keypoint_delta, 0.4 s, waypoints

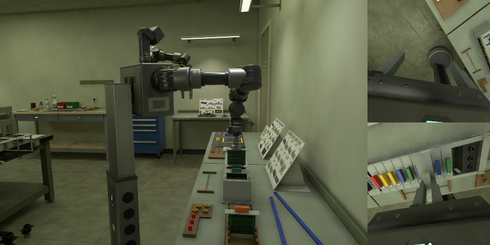R 284 368 1531, 0 100 0, -16 0 -99, 13. L 20 127 2140, 0 100 0, 49 0 -87, 110. Base. Camera 605, 0 15 99, 100 2 0

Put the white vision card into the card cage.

R500553499498501487502501513 L500500499 B500500500
